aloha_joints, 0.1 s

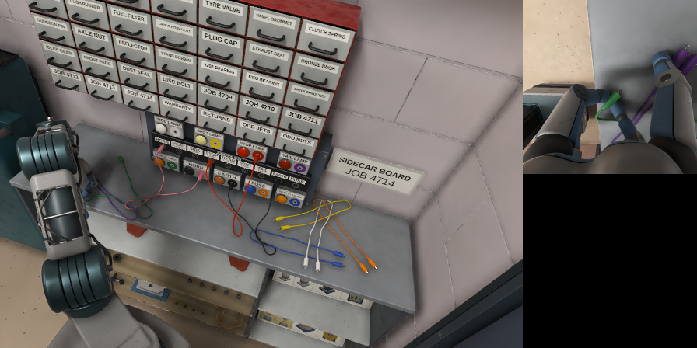R joints -63 18 43 83 0 54 88, 468 471 718, 1 1 -100, 73 -69 0, 8, tips 0 -14 156, 98 0 156, 0 14 157, -97 0 156. Torso joints 438. Base. Camera -96 -232 1644, 70 12 -70, 30 -94 14
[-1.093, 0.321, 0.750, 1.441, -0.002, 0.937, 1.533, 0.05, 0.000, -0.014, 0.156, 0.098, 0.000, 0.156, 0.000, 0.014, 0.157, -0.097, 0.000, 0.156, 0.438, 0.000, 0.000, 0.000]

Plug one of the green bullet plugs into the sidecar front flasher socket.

[-1.148, 0.402, 0.606, 1.722, -0.013, 0.611, 1.515, 0.00, 0.000, -0.008, 0.153, 0.098, 0.000, 0.156, 0.000, 0.004, 0.152, -0.098, 0.000, 0.155, 0.438, 0.000, 0.000, 0.000]
